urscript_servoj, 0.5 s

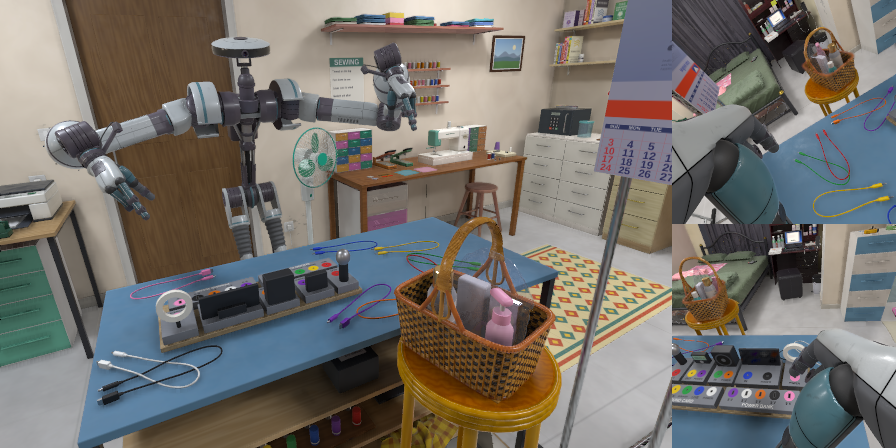R joints 49 75 -23 96 95 -59 32, 694 -481 282, 0 59 -81, 98 -15 -11, 85, tips 21 -14 152, 22 129 153, 8 54 93. L joints 87 58 -42 105 63 -92 34, 730 360 431, 0 0 -100, -100 0 0, 86, tips 21 14 152, 22 -129 153, 9 -55 93. Torso joints 519. Base. Camera 1830 -459 576, -84 42 -35, 46 89 -4
servoj([0.8535, 1.3046, -0.4027, 1.6823, 1.6498, -1.0272, 0.5578]) # right
rq_move(72) # right
set_thumb([0.021, -0.014, 0.152]) # right
set_index([0.022, 0.129, 0.153]) # right
set_middle([0.008, 0.054, 0.093]) # right
servoj([1.5232, 1.0107, -0.7368, 1.8306, 1.1041, -1.6100, 0.6004]) # left
rq_move(72) # left
set_thumb([0.021, 0.014, 0.152]) # left
set_index([0.022, -0.129, 0.153]) # left
set_middle([0.009, -0.055, 0.093]) # left
set_torso([0.519])
set_base([0.000, 0.000, 0.0000])

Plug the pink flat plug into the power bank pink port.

servoj([0.8530, 1.2963, -0.3771, 1.6613, 1.7127, -1.1095, 0.6247]) # right
rq_move(73) # right
set_middle([0.009, 0.054, 0.093]) # right
servoj([1.5270, 1.0105, -0.7353, 1.8312, 1.1051, -1.6128, 0.6002]) # left
set_index([0.022, -0.130, 0.153]) # left
set_torso([0.518])
